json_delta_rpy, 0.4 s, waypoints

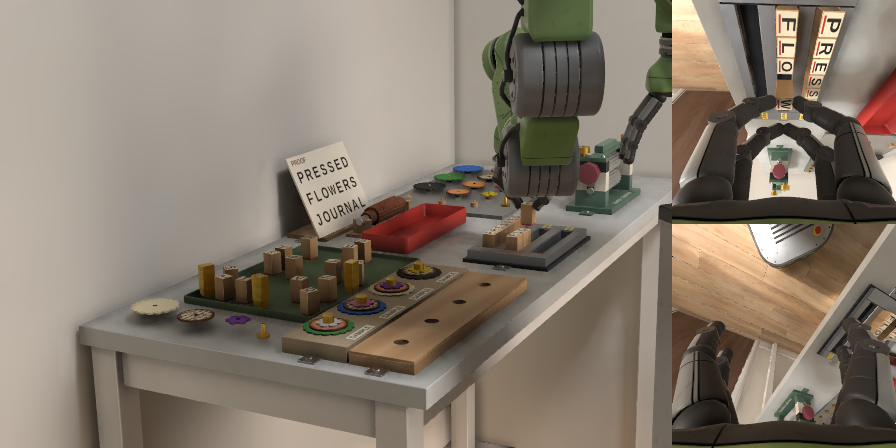R 341 -154 176, 0 0 -100, 34 94 0, 126, tips 18 -74 147, 18 74 147, -18 74 147, -18 -74 147. L 500 9 91, 23 -25 -94, 73 68 0, 15, tips 18 16 146, 18 -16 146, -18 -6 146, -18 6 146. Base. Camera -1139 847 497, 93 -28 -24, -30 -95 -3

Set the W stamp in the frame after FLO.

{"right": {"position": {"x": 0.2, "y": 0.1, "z": -0.1}}, "left": {"position": {"x": 0.1, "y": -0.4, "z": -23.5}, "rotation": {"roll": 0.0, "pitch": 0.1, "yaw": -0.5}, "grip": 0.00, "thumb": {"thumb_x": 0.0, "thumb_y": -7.9, "thumb_z": -2.9}, "index": {"index_x": 0.0, "index_y": 11.5, "index_z": -4.0}, "middle": {"middle_x": 0.0, "middle_y": 10.9, "middle_z": -5.0}, "ring": {"ring_x": 0.0, "ring_y": -11.0, "ring_z": -5.1}}, "base": {"forward": -0.1, "left": -0.1, "turn_left": 0.0}}
